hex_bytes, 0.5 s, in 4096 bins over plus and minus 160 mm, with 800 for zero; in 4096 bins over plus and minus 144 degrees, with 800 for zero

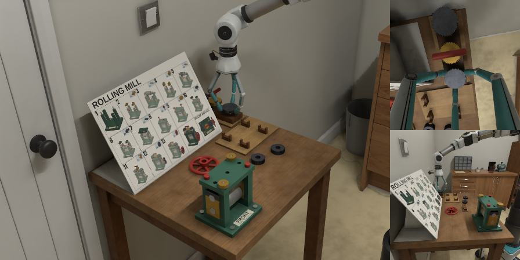R 69 920 1576, 0 100 -1, 99 0 17, 50, tips 0 -31 199, 28 16 199, -27 16 199. Base. Camera 972, -3 54 84, 100 6 0

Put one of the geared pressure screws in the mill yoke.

7D37FF6D37FF7FF7F9CDC8008187F87E27F07F98117F07F9800800800
